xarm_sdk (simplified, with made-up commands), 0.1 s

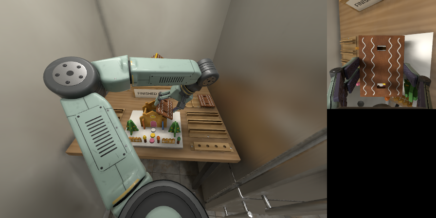R 649 -11 141, 24 53 -81, -4 -83 -55, 91. Base. Head 0 43. Camera 239 0 503, 73 0 -68, 0 -100 0
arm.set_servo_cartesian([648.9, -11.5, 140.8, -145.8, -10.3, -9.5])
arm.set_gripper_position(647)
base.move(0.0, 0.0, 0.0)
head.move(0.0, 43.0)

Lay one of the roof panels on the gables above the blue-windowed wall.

arm.set_servo_cartesian([647.8, -5.5, 137.1, -144.7, -9.7, -9.5])
arm.set_gripper_position(632)
base.move(0.1, 0.0, 0.0)
